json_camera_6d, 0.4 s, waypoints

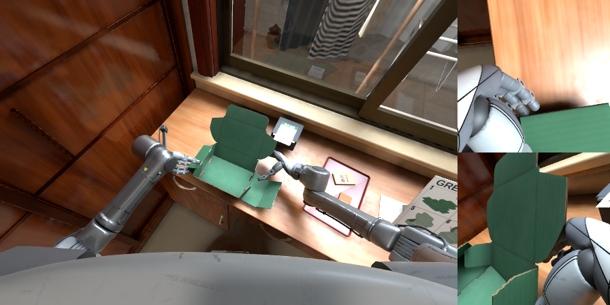R 123 56 857, -88 31 37, -8 -85 53, 96, tips 10 -5 133, 25 107 135, 6 107 135, -11 107 131. L -150 45 836, 81 19 56, 59 -29 -75, 67, tips 12 -9 134, 25 -92 135, 6 -93 136, -11 -93 132. Base. Head 2 58. Camera 815, 0 -53 -85
{"right": {"position": [0.123, 0.056, 0.857], "rotation": [-0.475, -0.435, -0.764, -0.075, -0.846, 0.528], "gripper": 0.096, "thumb": [0.010, -0.005, 0.133], "index": [0.025, 0.107, 0.135], "middle": [0.006, 0.107, 0.135], "ring": [-0.011, 0.107, 0.131]}, "left": {"position": [-0.150, 0.045, 0.836], "rotation": [-0.018, -0.940, 0.341, 0.591, -0.285, -0.755], "gripper": 0.067, "thumb": [0.012, -0.009, 0.134], "index": [0.025, -0.092, 0.135], "middle": [0.006, -0.093, 0.136], "ring": [-0.011, -0.093, 0.132]}, "base": [0.000, 0.000, 0.000], "head": [0.035, 1.014]}

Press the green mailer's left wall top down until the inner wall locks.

{"right": {"position": [0.108, 0.050, 0.814], "rotation": [-0.547, -0.704, -0.454, 0.247, -0.653, 0.716], "gripper": 0.076, "thumb": [0.011, 0.001, 0.134], "index": [0.025, 0.092, 0.135], "middle": [0.006, 0.089, 0.135], "ring": [-0.011, 0.091, 0.131]}, "left": {"position": [-0.150, 0.045, 0.835], "rotation": [-0.018, -0.940, 0.341, 0.591, -0.285, -0.755], "gripper": 0.068, "thumb": [0.011, -0.009, 0.134], "index": [0.025, -0.092, 0.135], "middle": [0.006, -0.093, 0.136], "ring": [-0.011, -0.093, 0.132]}, "base": [0.000, 0.000, 0.000], "head": [0.035, 1.014]}
